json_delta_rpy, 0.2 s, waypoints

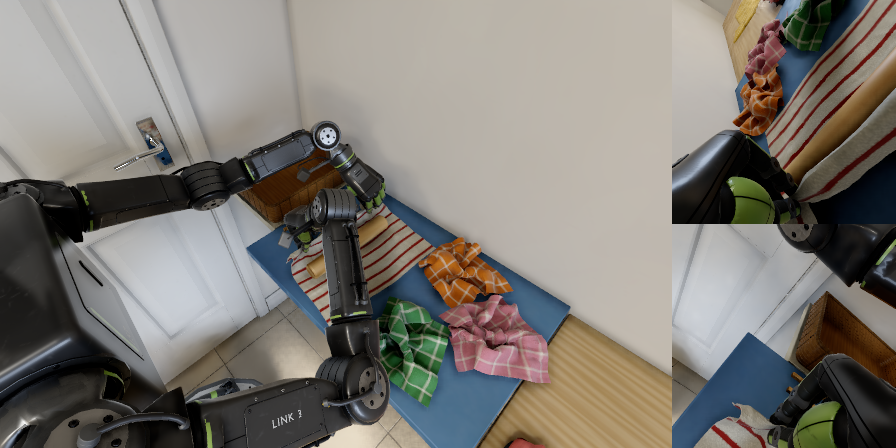R 454 46 70, 0 5 -100, -1 100 5, 0, tips 13 37 125, 19 50 125, 5 51 126, -12 47 121, -28 49 110. L 666 32 66, 32 2 -95, 1 100 3, 0, tips 15 -40 125, 22 -54 126, 3 -48 126, -12 -47 121, -28 -49 109. Base. Camera 192 -406 669, 44 54 -72, 74 -67 -4

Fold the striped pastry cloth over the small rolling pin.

{"right": {"position": {"x": -0.3, "y": -13.3, "z": 4.8}, "rotation": {"roll": 3.4, "pitch": 0.2, "yaw": -0.3}, "grip": 0.01, "thumb": {"thumb_x": 4.4, "thumb_y": 27.1, "thumb_z": -10.7}, "index": {"index_x": 0.8, "index_y": -14.3, "index_z": -5.9}, "middle": {"middle_x": 0.2, "middle_y": -5.9, "middle_z": -2.9}, "ring": {"ring_x": 0.0, "ring_y": -0.1, "ring_z": 0.0}, "little": {"little_x": 0.1, "little_y": 0.0, "little_z": 0.0}}, "left": {"position": {"x": 0.4, "y": -12.0, "z": 5.4}, "rotation": {"roll": 3.1, "pitch": -0.8, "yaw": 0.0}, "thumb": {"thumb_x": 0.8, "thumb_y": -13.8, "thumb_z": -4.8}, "index": {"index_x": -1.2, "index_y": 8.5, "index_z": -3.1}, "middle": {"middle_x": 0.8, "middle_y": 4.4, "middle_z": -2.2}, "ring": {"ring_x": 0.0, "ring_y": 0.2, "ring_z": -0.1}, "little": {"little_x": 0.1, "little_y": 0.0, "little_z": 0.0}}, "base": {"forward": 0.0, "left": 0.2, "turn_left": 0.0}}
